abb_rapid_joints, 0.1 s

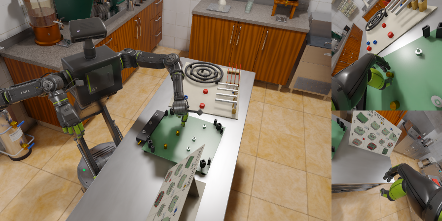R joints 132 67 -100 115 89 -84 48, 440 -289 1166, 0 0 -100, 100 0 0, 28, tips 16 25 124, 24 69 125, 7 69 125, -10 41 66, -22 39 60. L joints 104 25 -121 69 102 -109 164, 515 275 953, -1 0 -100, 60 -80 -1, 24, tips 15 -27 124, 24 -66 125, 7 -66 125, -10 -41 66, -21 -39 59. Torso joints 409. Base. Camera 1246 -494 1948, -57 49 -65, 63 77 3
T_ROB_R: MoveAbsJ [132.1,67.4,-100.1,115.2,89.3,-84.3,47.9], vmax, fine, tool0;
T_ROB_R: g_MoveTo 28.1;
T_ROB_R: Set_thumb [15.8,25.4,123.8];
T_ROB_R: Set_index [23.6,68.5,125.0];
T_ROB_R: Set_middle [6.5,68.5,125.1];
T_ROB_R: Set_ring [-10.0,40.6,66.2];
T_ROB_R: Set_little [-21.5,38.9,59.6];
T_ROB_L: MoveAbsJ [104.0,24.9,-120.6,68.5,101.7,-108.6,163.8], vmax, fine, tool0;
T_ROB_L: g_MoveTo 23.8;
T_ROB_L: Set_thumb [14.9,-27.4,123.9];
T_ROB_L: Set_index [23.7,-66.5,125.2];
T_ROB_L: Set_middle [6.5,-66.0,124.9];
T_ROB_L: Set_ring [-9.6,-40.7,66.0];
T_ROB_L: Set_little [-21.4,-39.3,59.4];
Set_torso [409.1];
Set_base [0.0,0.0,0.0];

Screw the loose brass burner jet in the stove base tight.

T_ROB_R: g_MoveTo 27.9;
T_ROB_R: Set_thumb [16.0,24.9,123.7];
T_ROB_R: Set_index [23.7,69.0,125.0];
T_ROB_R: Set_middle [6.3,69.2,125.1];
T_ROB_R: Set_ring [-10.0,40.7,66.0];
T_ROB_R: Set_little [-21.3,38.9,59.7];
T_ROB_L: MoveAbsJ [104.0,24.9,-120.7,68.6,101.6,-108.6,163.7], vmax, fine, tool0;
T_ROB_L: g_MoveTo 17.4;
T_ROB_L: Set_thumb [14.9,-29.8,123.9];
T_ROB_L: Set_index [23.6,-63.2,125.2];
T_ROB_L: Set_middle [6.5,-62.8,124.9];
T_ROB_L: Set_ring [-9.7,-41.0,65.5];
T_ROB_L: Set_little [-20.9,-39.3,58.7];
